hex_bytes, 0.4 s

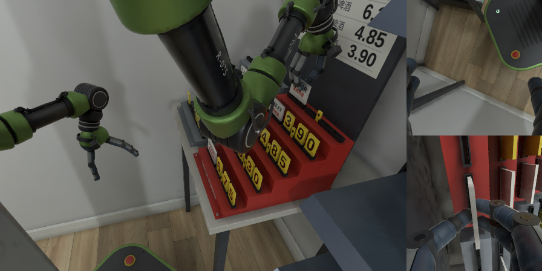R 281 298 613, -9 100 -3, -96 -9 -26, 0, tips 0 -9 145, 12 8 147, -12 8 147. L -290 577 565, 44 89 -13, -82 34 -46, 126, tips 0 75 145, 12 -74 147, -12 -74 147. Base. Camera 549, 1 62 78, 100 -1 0

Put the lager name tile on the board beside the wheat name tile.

80380087D81B7F37FEFFF800800800800800800800800800800800800800800800000800800800800800800800800800800800800
